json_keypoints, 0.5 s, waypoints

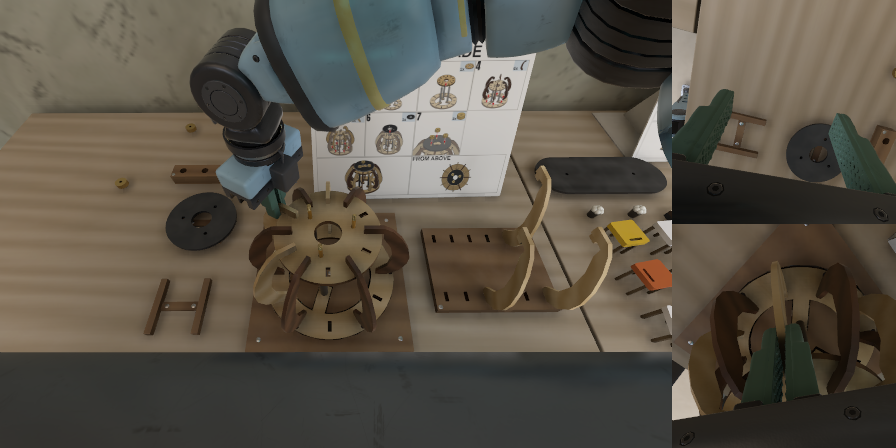R 452 94 158, 0 0 -100, 87 -50 0, 5. L 395 426 279, -2 21 -98, 100 5 -1, 76. Base. Head 0 57. Camera 178 0 532, 54 0 -84, 0 -100 0
{"right": {"points": [452.0, 93.7, 278.4, 441.1, 99.9, 158.4, 462.7, 87.3, 158.4]}, "left": {"points": [396.9, 400.5, 396.7, 442.7, 427.7, 278.9, 346.6, 423.3, 279.8]}, "base": [0.0, 0.0, 0.000], "head": [-0.001, 0.995]}

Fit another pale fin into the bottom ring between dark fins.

{"right": {"points": [451.8, 93.7, 276.2, 443.1, 98.7, 156.2, 460.4, 88.7, 156.3]}, "left": {"points": [396.6, 400.7, 396.9, 442.4, 427.9, 279.1, 346.3, 423.5, 280.0]}, "base": [0.1, 0.0, 0.000]}
